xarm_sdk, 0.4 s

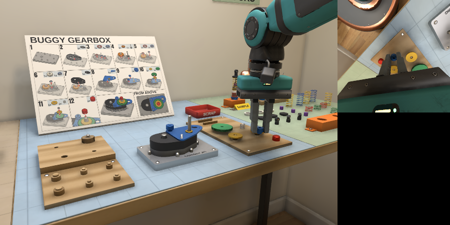R 362 -176 849, 0 0 -100, 77 63 -1, 16. Camera 132 411 1044, 64 -73 -26, -75 -66 0
arm.set_servo_cartesian([361.8, -176.3, 849.3, -179.6, 0.0, 129.2])
arm.set_gripper_position(126)

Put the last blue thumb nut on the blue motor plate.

arm.set_servo_cartesian([396.3, -110.6, 869.2, -179.9, 0.1, 148.5])
arm.set_gripper_position(2)
